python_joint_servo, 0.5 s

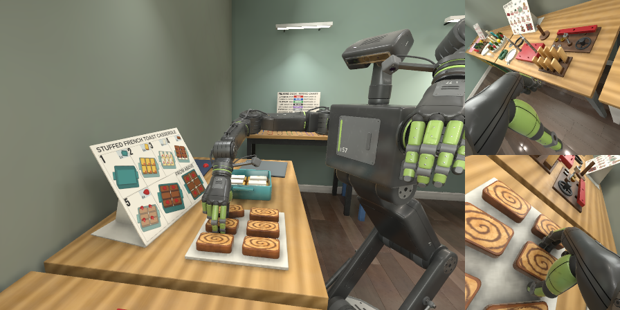R joints 91 23 -104 78 98 -41 -7, 565 -6 887, -1 -1 -100, 52 86 -1, 66, tips 15 6 124, 24 87 126, 6 87 125, -10 41 66, -22 39 60. L joints 108 83 -64 128 83 -108 63, 352 371 1139, 1 0 -100, -91 -42 -1, 96, tips 15 12 123, 21 -106 124, 4 -106 125, -13 -107 122, -28 -104 102. Torso joints 389. Base. Camera 760 621 1247, -33 -92 -23, -94 34 0
right.servo_j([1.587, 0.397, -1.808, 1.355, 1.713, -0.713, -0.121])
right.gripper.move(0.066)
right.move_thumb(0.015, 0.006, 0.124)
right.move_index(0.024, 0.087, 0.126)
right.move_middle(0.006, 0.087, 0.125)
right.move_ring(-0.010, 0.041, 0.066)
right.move_little(-0.022, 0.039, 0.060)
left.servo_j([1.890, 1.443, -1.125, 2.238, 1.450, -1.890, 1.103])
left.gripper.move(0.096)
left.move_thumb(0.015, 0.012, 0.123)
left.move_index(0.021, -0.106, 0.124)
left.move_middle(0.004, -0.106, 0.125)
left.move_ring(-0.013, -0.107, 0.122)
left.move_little(-0.028, -0.104, 0.102)
torso.move(0.389)
base.move(0.000, 0.000, 0.000)

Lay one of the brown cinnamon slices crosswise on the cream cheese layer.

right.servo_j([1.597, 0.397, -1.818, 1.357, 1.722, -0.708, -0.121])
right.gripper.move(0.050)
right.move_thumb(0.015, 0.014, 0.125)
right.move_index(0.024, 0.080, 0.125)
right.move_middle(0.006, 0.080, 0.126)
right.move_little(-0.021, 0.039, 0.059)
left.servo_j([1.892, 1.441, -1.124, 2.236, 1.452, -1.893, 1.102])
torso.move(0.388)
